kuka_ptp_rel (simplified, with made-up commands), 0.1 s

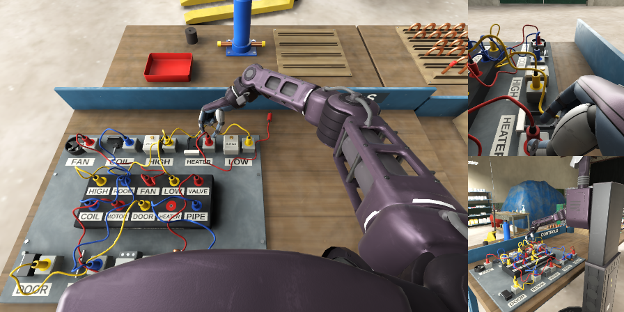R joints 67 13 -90 53 130 -61 -37, 475 74 82, -59 23 -77, 36 93 0, 12, tips 12 22 104, 13 57 105, 5 36 62, -8 34 55, -18 33 50. Torso joints 730. Base. Head 0 62. Camera 116 -1 612, 47 0 -88, 0 -100 0

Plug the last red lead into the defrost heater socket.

PTP_REL {A1 0.07, A2 0.82, A3 -0.23, A4 2.26, A5 -0.39, A6 1.03, A7 1.16}
GRIP(12.3)
